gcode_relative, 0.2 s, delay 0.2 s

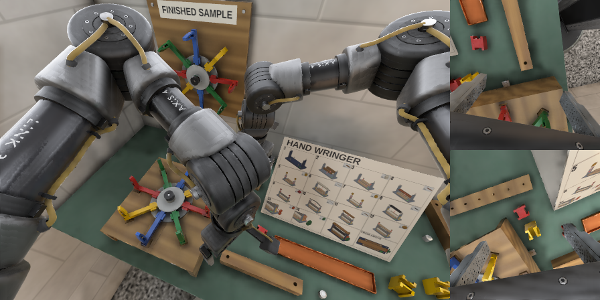R 497 -79 195, 0 0 -100, -58 -82 0, 110. L 271 -10 196, 0 -1 -100, -68 73 0, 110. Base. Head 0 47. Camera 130 0 670, 68 0 -73, 0 -100 0

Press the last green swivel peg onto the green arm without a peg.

M2
